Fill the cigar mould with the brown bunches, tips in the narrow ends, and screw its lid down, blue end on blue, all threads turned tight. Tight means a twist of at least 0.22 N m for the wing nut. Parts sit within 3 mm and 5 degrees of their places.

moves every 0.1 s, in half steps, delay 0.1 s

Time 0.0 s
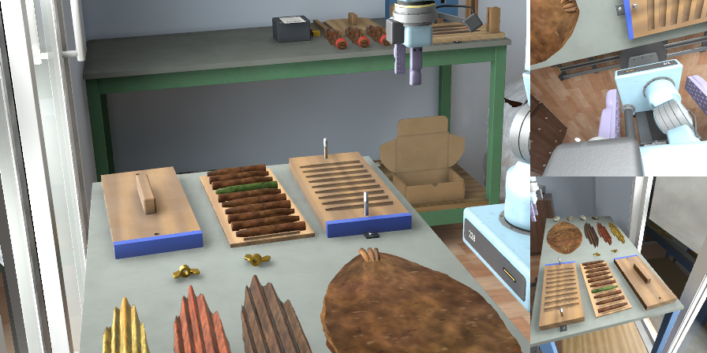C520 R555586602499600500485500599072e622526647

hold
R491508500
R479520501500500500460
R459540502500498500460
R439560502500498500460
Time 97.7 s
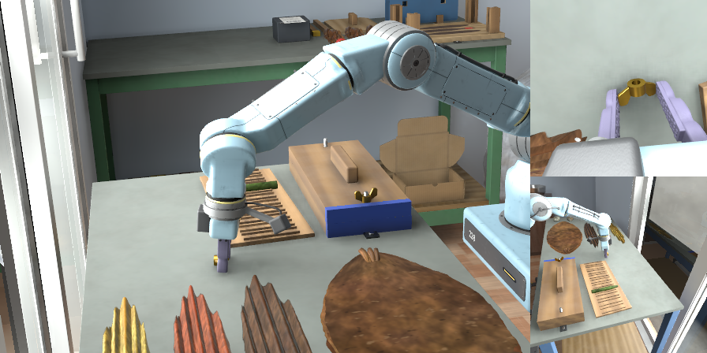C520 R473653577488599501505499600041e550576608

hold
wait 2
R500484500
R503464505500502500500
R510442526499512494500
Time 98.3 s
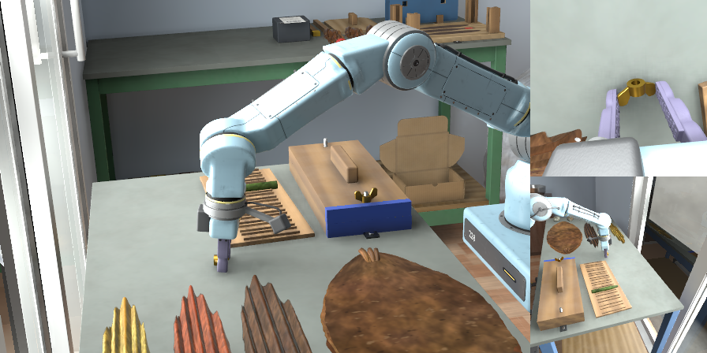C520 R473651577488599501505499600040e551574608

R518434551498526486500
R525444575495536480500
R531456589492542475500
R533464597492546473500
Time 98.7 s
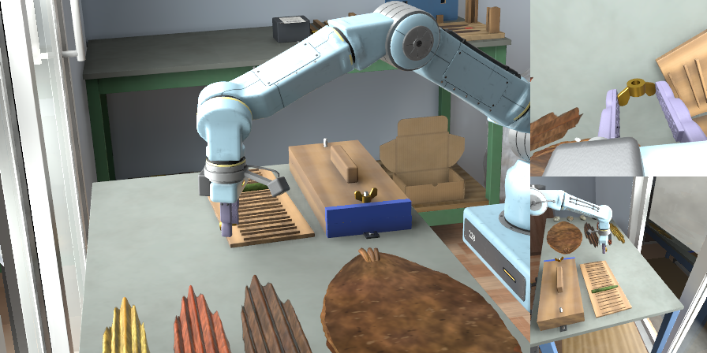C520 R478639590499600500526501597040e553566617

R535464596490546474500
R535464596488546475500
R533464597484546476500
R532466595483546479500
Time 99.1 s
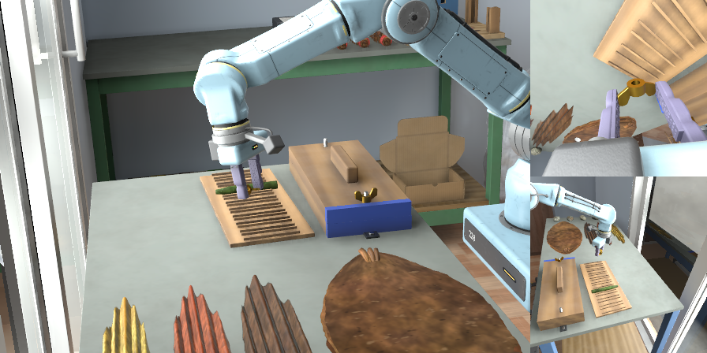C520 R485631610516598488557501582040e555558630

R534466595482544480500
R534470595479542479500
R534476595474542479500
R534484595469542482500
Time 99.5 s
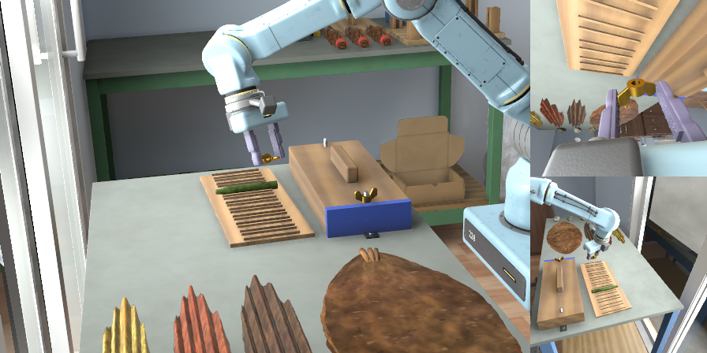C520 R493625631522592467581501558040e559552645

R535490596465540481500
R534500595460536481500
R535508592455536484500
R536512594451536486500
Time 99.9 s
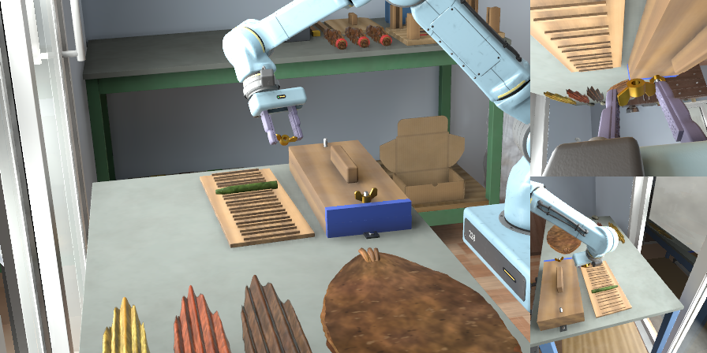C520 R501624652520575437595501531040e561551663

R536512594450534488500
R534516595448534494500
R534514595447536496500
R535514592449534500500e513538598
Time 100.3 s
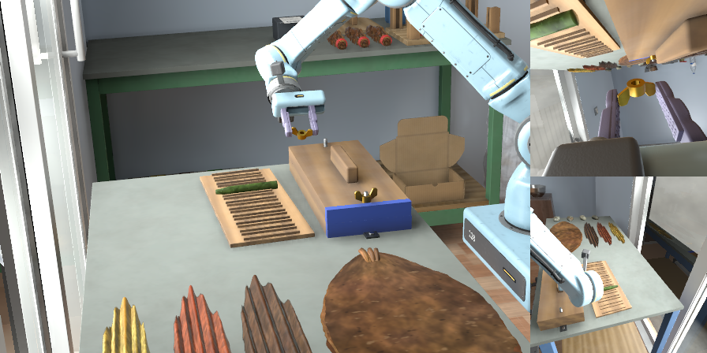C520 R509627672503544410600502504040e562557685

R533514588453532503500
R526510569462524505500
R517506545475516503500
R508504521487508502500
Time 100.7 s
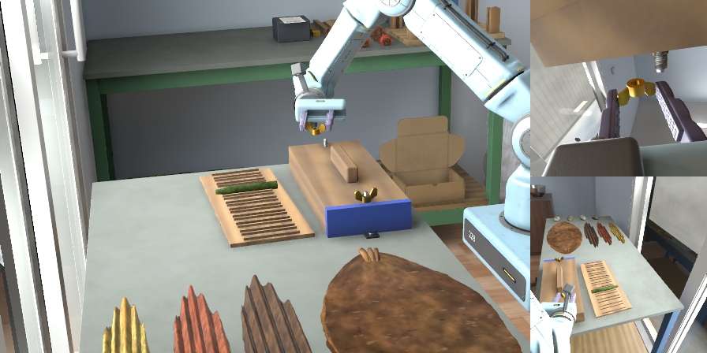C520 R515629689482514403598502483040e566564702

hold
hold
R502500499
hold
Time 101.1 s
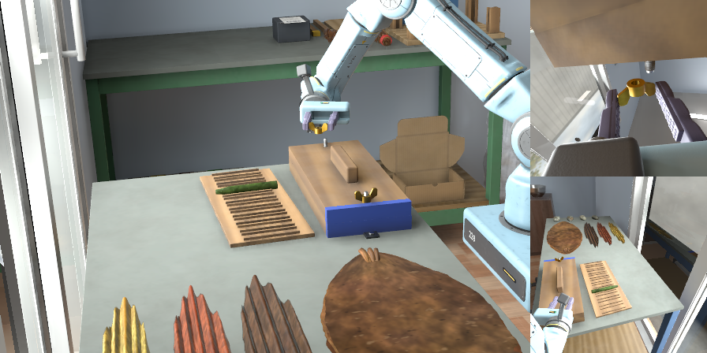C520 R516630690480510403598502480040e567565703

R506506504
R512510506501500497500
R517512507
R516512506501502497500
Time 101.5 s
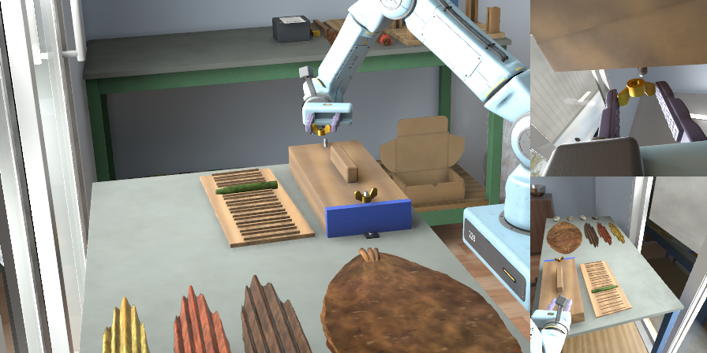C520 R518631692480511403598501480040e567565704

R508512503
R503510501502500499500
R500510500
R500510500
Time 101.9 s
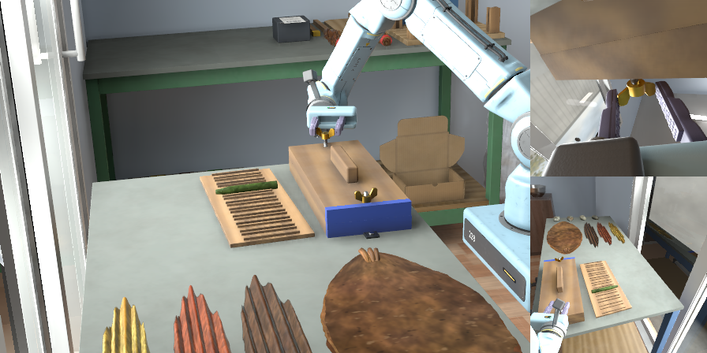C520 R520634692480512403598500480040e567566704

hold
hold
hold
R500504500
R500510500
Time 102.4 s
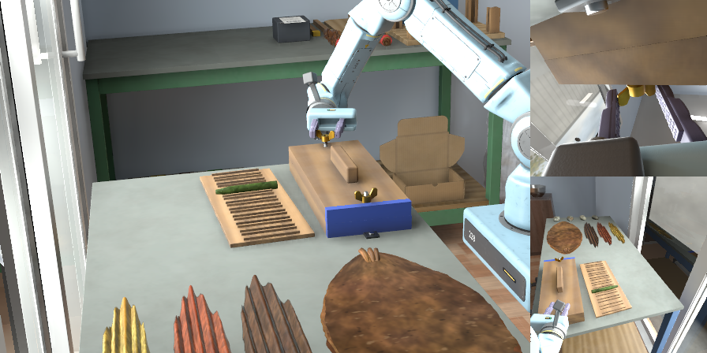C520 R520635692480512403598500480040e567566705

R499512498
R499510498
R500506500
R500504500500500500513
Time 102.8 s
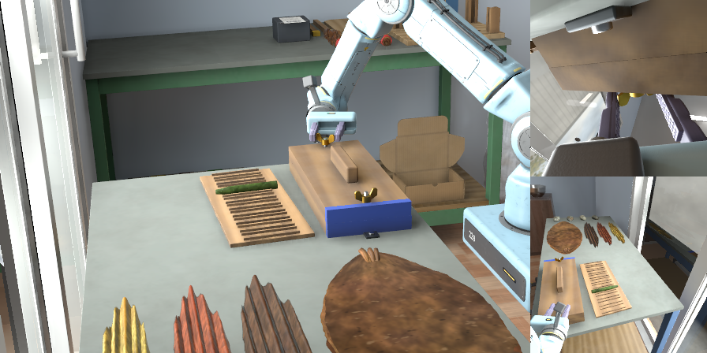C520 R520637692480512403598500480040e566568705

hold
R498502501
hold
hold
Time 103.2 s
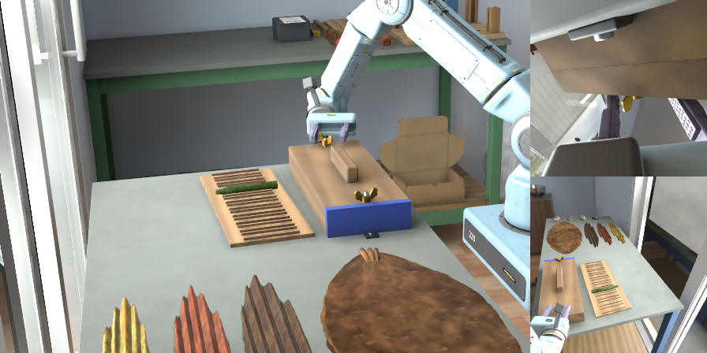C520 R520637692480512403598500480053e566568705

hold
R497498499514496498500
R494498501533492495500
R494500496555478494500
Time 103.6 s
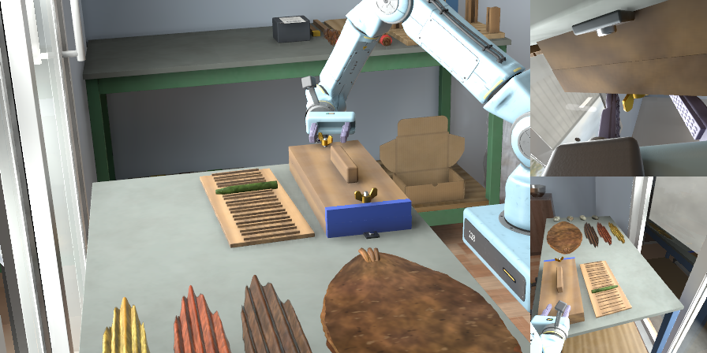C520 R519637692483523404599501483053e565565701

R497502493572466492500
R499502489581458497500
R503502492582452505500
R504502494583450511500
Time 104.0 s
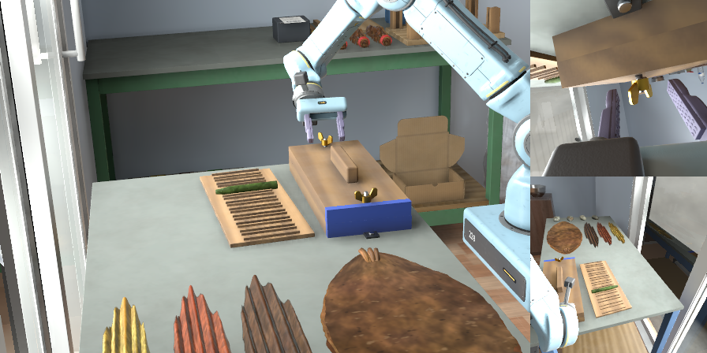C520 R519637691509572431599501513053e563554681

R504502494579450518500
R504502494574452525500
R504500494567456528500
R505498496552464526500
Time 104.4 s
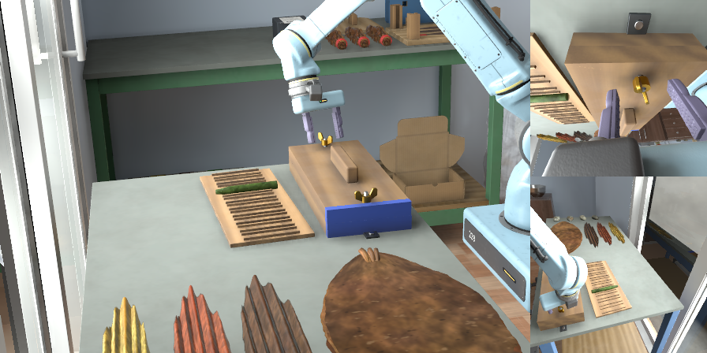C520 R519637690510598483588500547053e571543660

R503498496537474522500
R502500499521486512500
R501500497509494505500
R500502500
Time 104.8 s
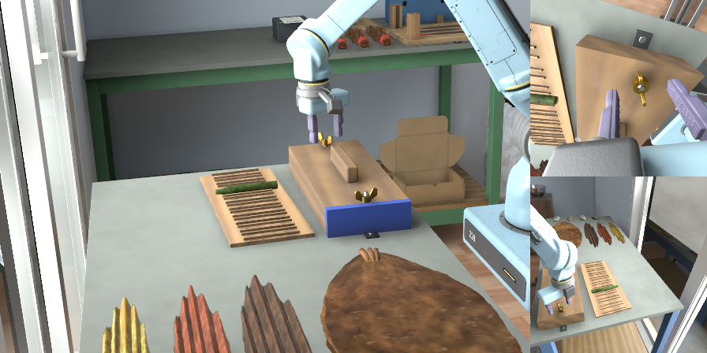C520 R519637689500600502582499558053e577539654

hold
hold
hold
R504498531
R509496560498502501500
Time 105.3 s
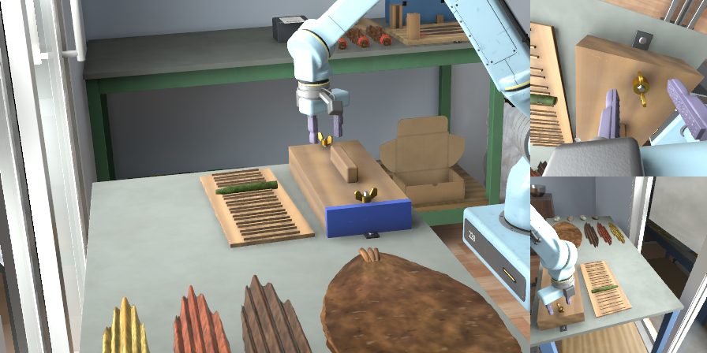C520 R520637691500600502582499558053e577539656

R523496553
R537498527
R545498501
R544500481
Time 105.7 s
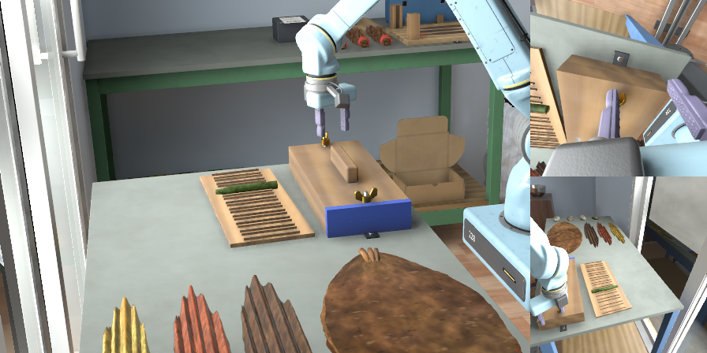C520 R526636699499600501582500557053e580537659

R527500463
R507500455
R484500461
R466502476
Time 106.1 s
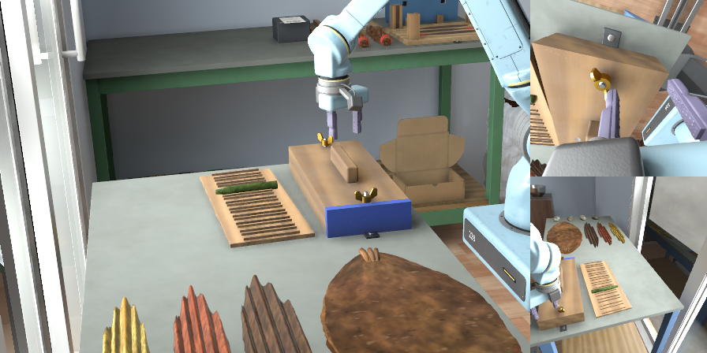C520 R529636691500600501582500557053e583536655

R456502501
R459502522
R477500540
R497500546
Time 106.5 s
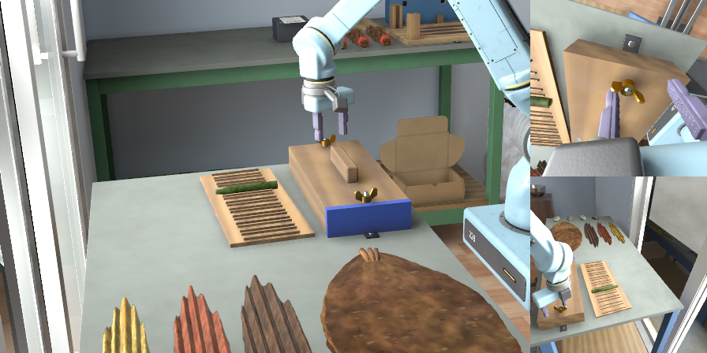C520 R521637694500600501582500557053e577539657

R523500538
R537500518
R544500495
R535500472
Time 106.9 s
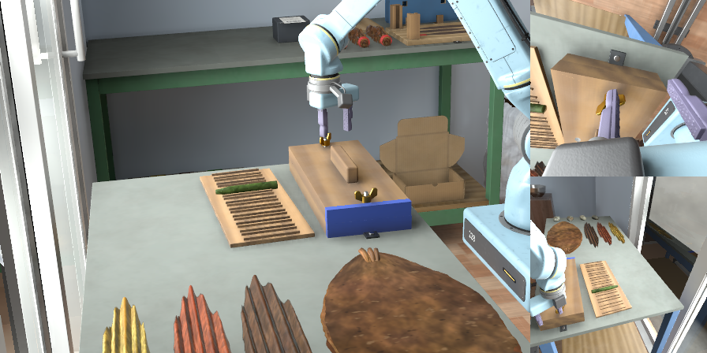C520 R528637698499600501582500557053e581537659

R516500459
R496500455
R474502468
R461502488
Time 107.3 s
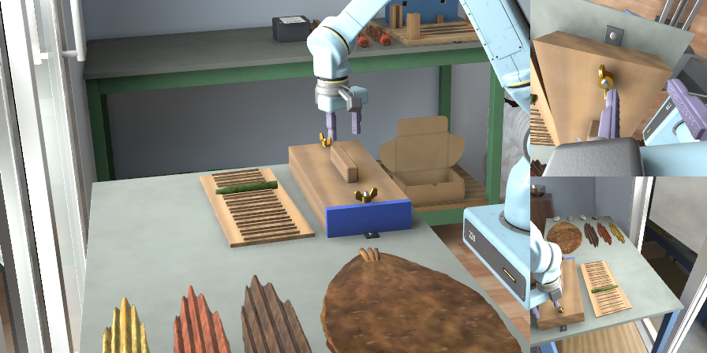C520 R528637690500600501582500557053e582536655

R459502511
R466500532
R486500544
R510500544
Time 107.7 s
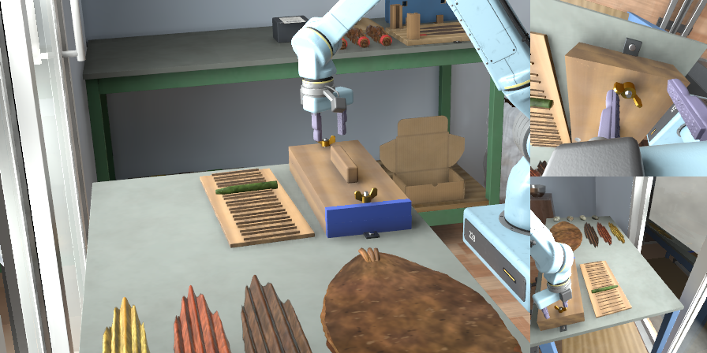C520 R521637695500600501582500557053e577539658

R531500527
R541500507
R541500483
R529500464
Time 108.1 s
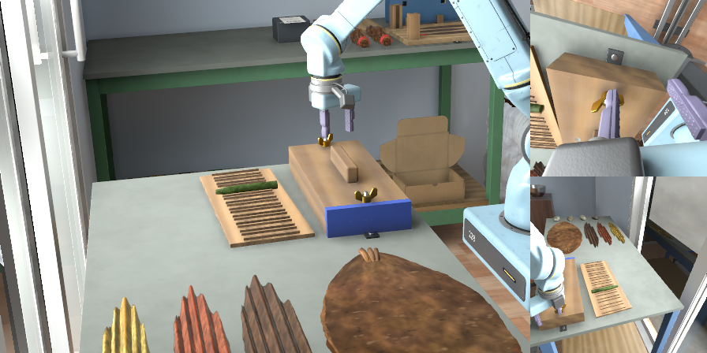C520 R528637697499600501582500557053e581537658

R508500456
R485500459
R465502477
R457502498
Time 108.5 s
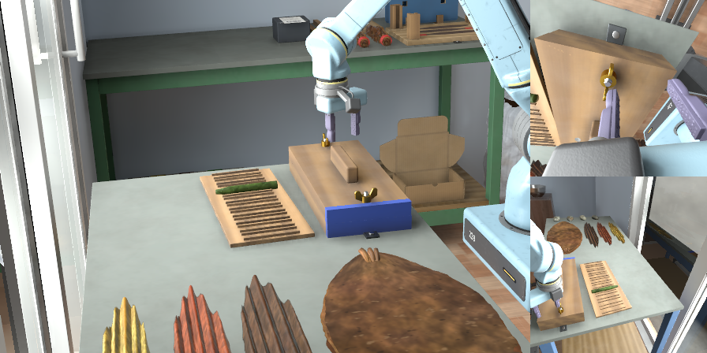C520 R527637690500600501582500557053e581536655

R462500523
R475500541
R497502546
R521502539
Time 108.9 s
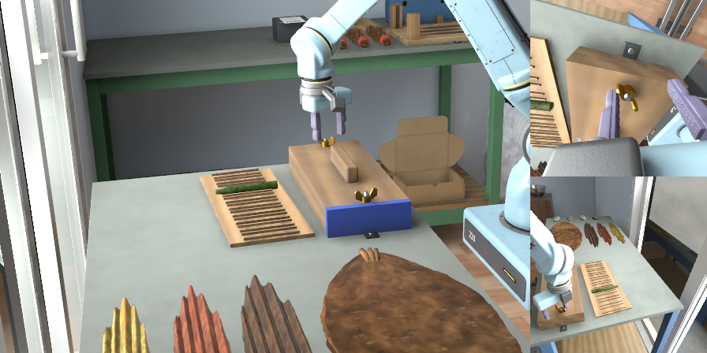C520 R522637696500600501582500557053e577539658

R538500515
R544500495
R535500472
R519500460
